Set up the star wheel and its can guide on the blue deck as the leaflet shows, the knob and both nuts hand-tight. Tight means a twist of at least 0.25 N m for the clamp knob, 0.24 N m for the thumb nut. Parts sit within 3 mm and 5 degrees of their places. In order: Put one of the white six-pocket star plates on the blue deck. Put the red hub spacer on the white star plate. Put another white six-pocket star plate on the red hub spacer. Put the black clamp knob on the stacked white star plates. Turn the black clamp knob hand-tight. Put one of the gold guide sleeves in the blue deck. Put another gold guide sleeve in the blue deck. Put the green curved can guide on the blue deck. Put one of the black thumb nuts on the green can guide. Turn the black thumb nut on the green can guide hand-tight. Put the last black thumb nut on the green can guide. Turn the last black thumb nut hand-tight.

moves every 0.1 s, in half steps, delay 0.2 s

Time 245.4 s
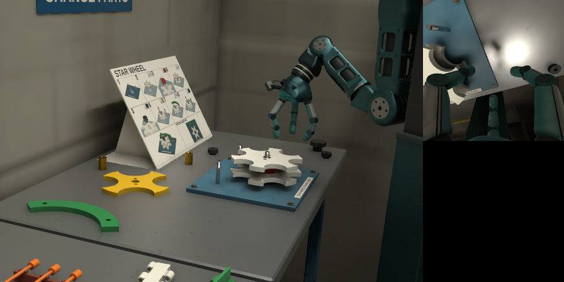C515 R563592631499600499595501532070t500453652i536521652m464521652e615562588

R554514595501526498500t500496501
R556514596501526498500
R555514598502526497500
R553516597502526497500
R552516596501526498500
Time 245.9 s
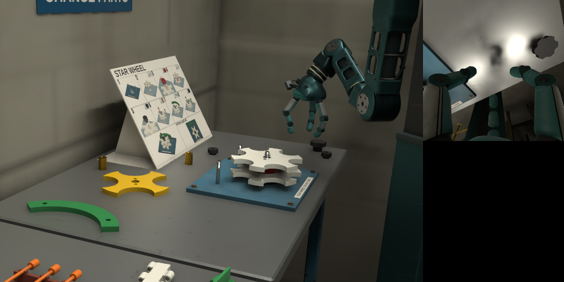C515 R577596656499600499600501510071t500456652i538522652m462522652e609563597

R550518590503524499500
R544518580503520499500
R534516561501516498500
R525512542501512498500
R513508521
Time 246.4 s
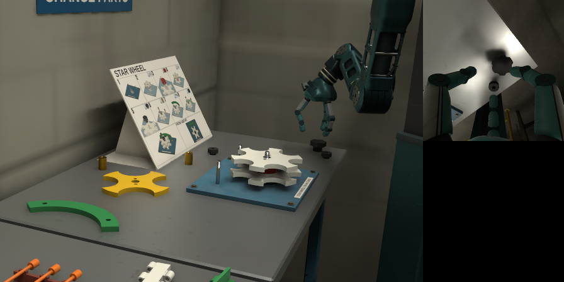C515 R589600678500600499599500489072t500456652i538522652m462522652e609561612

R505506507
hold
hold
hold
hold
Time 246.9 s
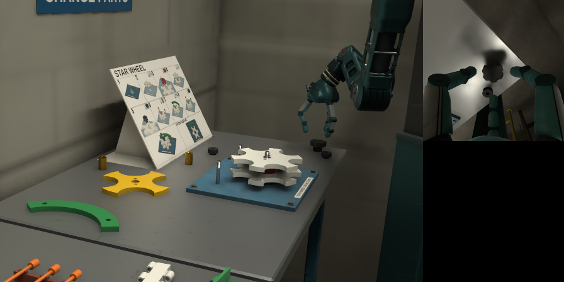C515 R592602683500600500599500485072t500456652i538522652m462522652e610560616

hold
R499512502499502502500
R497526501
R498536499
R500538500
R500532500
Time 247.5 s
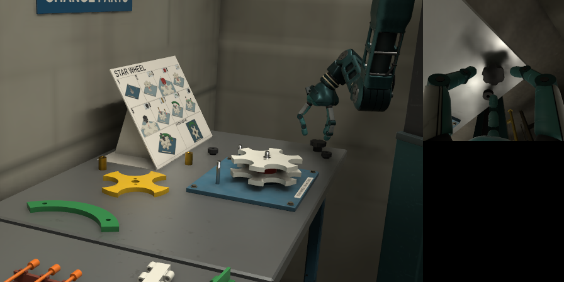C515 R592605683500600499599500484072t500456652i538522652m462522652e610560616

R500522500
R500514500
R500508500
hold
hold
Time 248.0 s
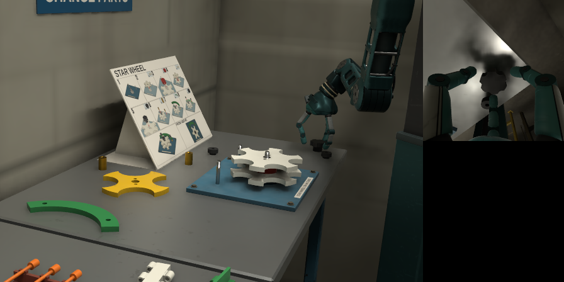C515 R592612683500600499599500484072t500456652i538522652m462522652e610560615

Rt500503500i498499500m502499500
Rt500505500i496498500m504498500
hold
Rt500505500i496498500m504498500
Rt500505500i496498500m504498500
Rt500505500i496498500m504498500
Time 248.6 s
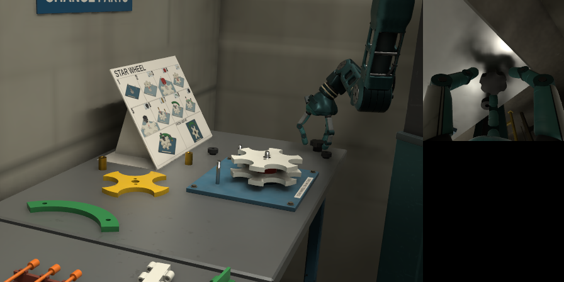C515 R592612683500600499599500484064t500460652i535520652m465520652e610560614

Rt500505500i496498500m504498500
Rt500505500i496498500m504498500
Rt500505500i496498500m504498500
Rt500505500i496498500m504498500
Rt500499500i499500500m499500500
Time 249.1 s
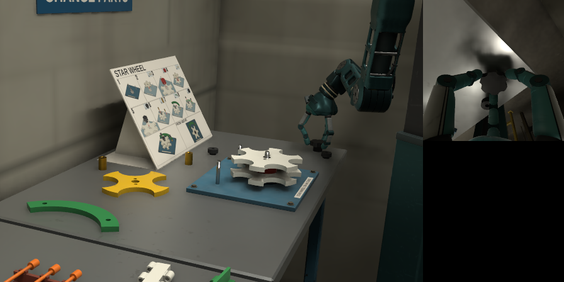C515 R592612683500600499599500484050t500468652i529517652m471517652e610560614

Rt500512495i485491494m516491494
Rt500525489i470483484m531482484
Rt500534482i461477474m540477473
hold
R500500500t500532483
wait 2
